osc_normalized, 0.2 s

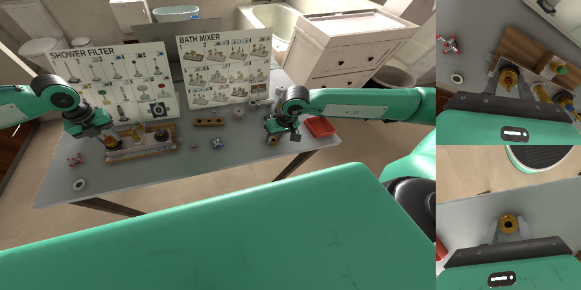R 401 -328 16, -1 0 -100, 1 100 0, 41. L 509 300 81, 0 0 -100, 29 -96 0, 43. Base. Camera 121 -17 526, 52 -13 -85, -24 -97 0

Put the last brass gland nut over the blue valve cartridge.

[0.000, 0.000, 0.000, 0.000, 0.000, 0.000, 0.43, -0.002, 0.000, 0.001, -0.002, 0.004, -0.001, 0.05, 0.000, 0.000, 0.000]
